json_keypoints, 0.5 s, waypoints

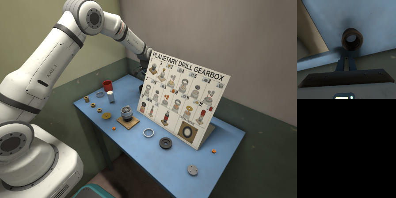R 732 -74 43, 19 -8 -98, 40 92 0, 12. Base. Camera 35 -482 593, 66 42 -63, 51 -86 -3
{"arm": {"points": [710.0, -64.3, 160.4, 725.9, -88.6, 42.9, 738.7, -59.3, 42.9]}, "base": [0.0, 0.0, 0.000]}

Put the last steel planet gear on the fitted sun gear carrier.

{"arm": {"points": [680.2, -40.7, 201.8, 696.0, -63.8, 84.3, 708.0, -37.7, 84.2]}, "base": [0.2, 0.0, 0.000]}
